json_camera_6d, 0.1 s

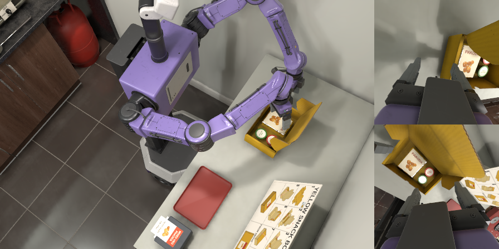R 371 -28 1371, 21 55 80, 32 74 -59, 88. L 491 -133 1607, 15 67 73, -61 64 -47, 78. Base. Camera 1531, -8 -40 -91
{"right": {"position": [0.371, -0.028, 1.371], "rotation": [0.923, -0.385, 0.021, 0.321, 0.738, -0.594], "gripper": 0.088}, "left": {"position": [0.491, -0.133, 1.607], "rotation": [0.781, 0.372, -0.501, -0.607, 0.643, -0.467], "gripper": 0.078}, "base": [0.000, 0.000, 0.000]}

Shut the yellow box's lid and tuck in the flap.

{"right": {"position": [0.388, -0.024, 1.346], "rotation": [0.846, -0.523, 0.100, 0.468, 0.640, -0.610], "gripper": 0.088}, "left": {"position": [0.491, -0.132, 1.609], "rotation": [0.780, 0.373, -0.501, -0.606, 0.648, -0.461], "gripper": 0.078}, "base": [0.000, 0.000, 0.000]}
